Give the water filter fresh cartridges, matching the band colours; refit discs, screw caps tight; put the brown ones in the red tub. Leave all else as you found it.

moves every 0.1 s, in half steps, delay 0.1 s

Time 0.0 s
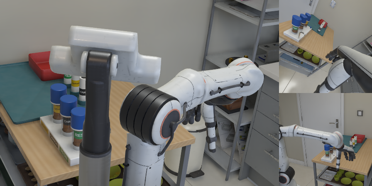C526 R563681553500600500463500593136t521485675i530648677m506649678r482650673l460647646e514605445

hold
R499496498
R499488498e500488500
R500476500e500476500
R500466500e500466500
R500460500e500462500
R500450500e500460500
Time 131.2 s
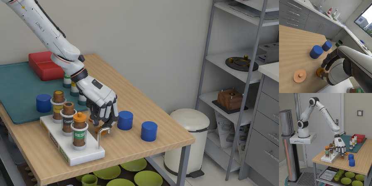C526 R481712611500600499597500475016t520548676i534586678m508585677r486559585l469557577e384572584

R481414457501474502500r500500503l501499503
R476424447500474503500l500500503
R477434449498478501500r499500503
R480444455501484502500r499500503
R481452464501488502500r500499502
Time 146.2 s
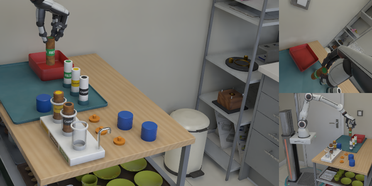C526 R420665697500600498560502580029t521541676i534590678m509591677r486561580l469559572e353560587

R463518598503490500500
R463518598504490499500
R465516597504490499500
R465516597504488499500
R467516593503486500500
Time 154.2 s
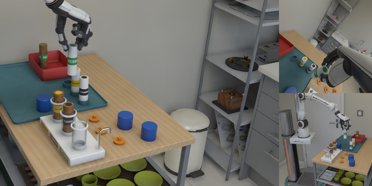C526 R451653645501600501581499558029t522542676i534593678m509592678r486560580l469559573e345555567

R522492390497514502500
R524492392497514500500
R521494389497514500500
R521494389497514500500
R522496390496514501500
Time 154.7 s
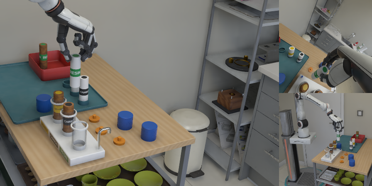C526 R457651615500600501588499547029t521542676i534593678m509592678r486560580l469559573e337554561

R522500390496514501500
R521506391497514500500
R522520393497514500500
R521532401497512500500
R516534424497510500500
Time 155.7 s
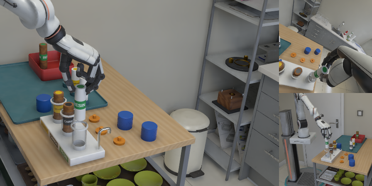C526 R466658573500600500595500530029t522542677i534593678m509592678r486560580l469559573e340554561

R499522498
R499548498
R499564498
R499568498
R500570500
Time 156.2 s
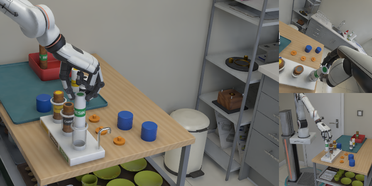C526 R466667573500600499595500530029t523542677i534593678m509592678r486560580l469559573e344554561

R500566500
R498554501
R497542500
R500530500
R500522500
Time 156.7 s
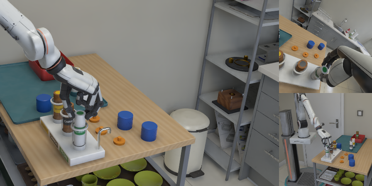C526 R466684573500600499595501530029t523542677i534593678m509592678r486560580l469559573e354556561

R498512501
hold
Rt500512497
hold
Rt500509498i499496499m500496499
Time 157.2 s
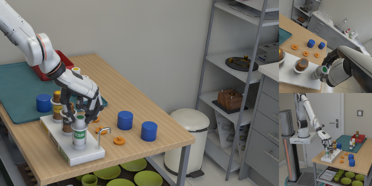C526 R466687573500600499595500530029t523542677i534593678m509592677r486560580l469559573e356556561

Rt500503500i500499500m500499500
Rt500499500i500501500m500501500
R498502501501498502500t500499500i500501500
Rt500499500i500502500m500502500
R500502500500498500500t500498500i500503500m500503501
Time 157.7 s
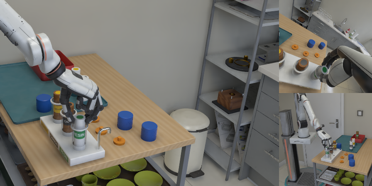C526 R466687573500600499595500530032t522540677i534594678m509592677r486560580l469559573e356556561

R497498500t500493500i500506500m500508501r500499502l500499502
R497478500500502500500t500489499i500508500m500513501r500496504l500500504
R495458504t499492499i500505500m500513500r500498508l500499505
R484448525500494500500t499497499m500504500r500499506l502496506
R469452548500484500500t499500500m500499500r500500504l501496505
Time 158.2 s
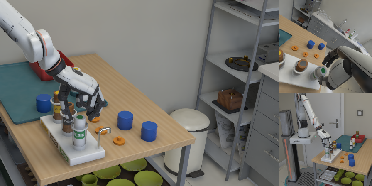C526 R466683573500600499595500530052t522530676i534602678m509604678r486557584l469559576e352556561

R460480568498482501500r500500503l501499505
R454506580500482503500m500498500r500500503l500501504
R460516568501486502500r500500503l501500503
R470512549503490500500i499500500r500500503
R484506525503494500500r500500503
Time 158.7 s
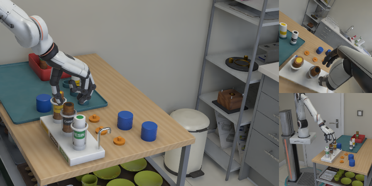C526 R456679590500600498590500544051t521530676i534602678m509602678r486557591l470556584e343554562

hold
hold
hold
R500516500
R500532500
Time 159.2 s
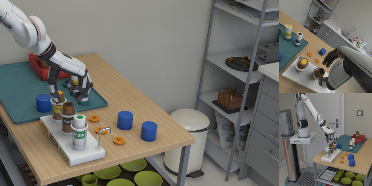C526 R454679594500600499589500546051t521530676i533602678m509602678r486557594l470555584e343554562

R500534500501500502500
R500526500
R499514498
hold
hold
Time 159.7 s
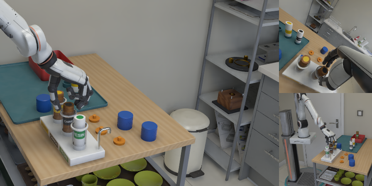C526 R454687594499600500589501546051t521530676i533602678m509602678r486557594l470555584e349555563

hold
hold
R500500500t500505500i500496500m500495500
R500500500500498500500t500511500i500490500m500489500
Rt500511500i500489500m500489500
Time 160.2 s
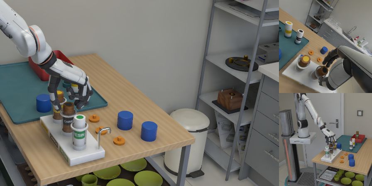C526 R454687593500600500589500546049t521531676i533602678m509601678r486557594l470555584e349555563

Rt500510500i500489500m500490500
Rt500498500i500501500m500499500
R497496500500498500500t501502499i500500499m500498498r500500498l500501499
R496478501t502508497i499498498m499496497r500500496l501500496
R497450500t501510498i499496499m499495498r500500496l501501496
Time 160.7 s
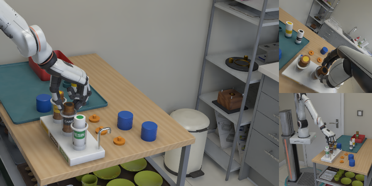C526 R454687594500600500588500547033t521539677i534593678m509593678r486557593l470555584e349555563

R499422498500498500500t500509498r500500496l501501496
R499400498500494500500t500509498i500495499m500495499r500500496l501501496
R499390498498490501500i500494499m500494499r500500496
R497392505500488503500m500494498r500501496l500501497
R489414537500488503500t500510498i499494499r499501496l500501497
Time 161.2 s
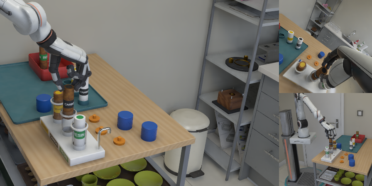C526 R454665594501600500586499551029t521542676i534593678m509591678r486557586l471557578e335554561

R480438572500488503500
R475462597500488500500r499501496l500501497
R473482604500488500500
R472496606501488502500
R472504606503488500500r500502499l500501499
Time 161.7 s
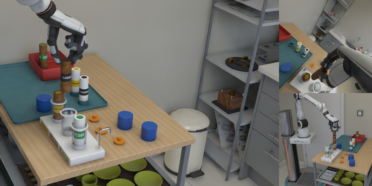C526 R448650613500600499580501561029t521541676i533592678m509591677r486558581l469558573e331554559

R471512605503486500500
R471514608503486500500
R473520604503488500500r500502499
R471522605506488501500
R473520604506488501500
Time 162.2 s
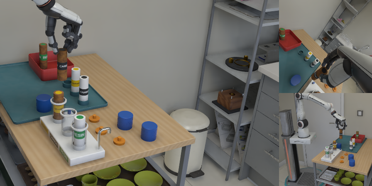C526 R441654642500600498572502570029t521541676i533592678m509591677r486560580l469559572e339554563

R473520604503488500500
R473520604503488500500
R471522602504488499500
R471520605504488499500
R473520604504488499500
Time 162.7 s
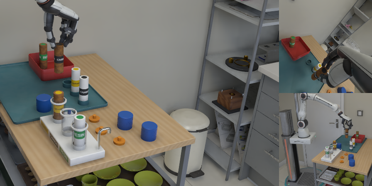C526 R433660671500600498563502577029t521541676i533592678m509591677r486561579l469559572e349556574

R473520601504488499500
R473520601503488500500
R471520602503488500500
R471522602504488499500
R473520604504488499500
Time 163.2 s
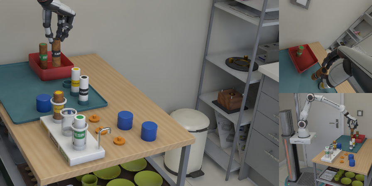C526 R426666700500600498554502584029t521541676i533592678m509591677r486561579l469559572e357562591

R473520604504488499500
R474520602504490499500
R473520595504492502500
R478514579506494501500
R487510554504496499500
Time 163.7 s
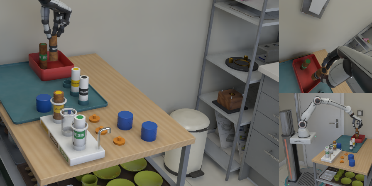C526 R418673728499600498545502589029t521541676i533592678m509591677r486561579l469559572e362573610

R494502528
hold
hold
hold
hold
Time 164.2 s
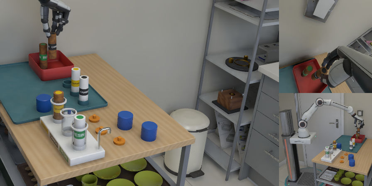C526 R416675736500600499544501590029t521541676i533592678m509591677r486561579l469559572e363577615

Rm500496499
R502496496
R502494496
hold
hold
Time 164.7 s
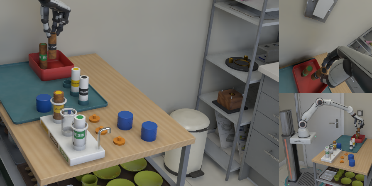C526 R416674736500600500544500590029t521541676i533592678m509591678r486561579l469559572e363577615

hold
R500520497
R500544497
R500564497
R500566497
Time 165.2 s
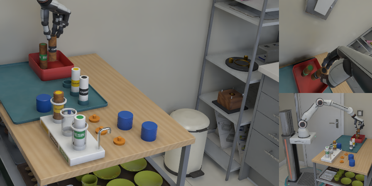C526 R416679736500600500544501590029t521541676i533592678m509591678r486561579l469559572e363579616

R499554496
R499536496
R500514497
R499504496
hold
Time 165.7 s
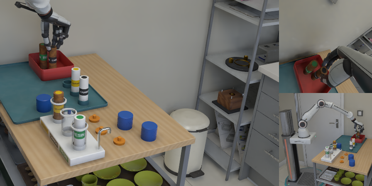C526 R416691736500600500544500590029t521541676i533592678m509591678r486561579l469559572e365582619

hold
Rt501508498i499496499m500497499
Rt500503500i500499500m500499500
Rt500499500i500501500m500501500
R499506496500502500500t500499500
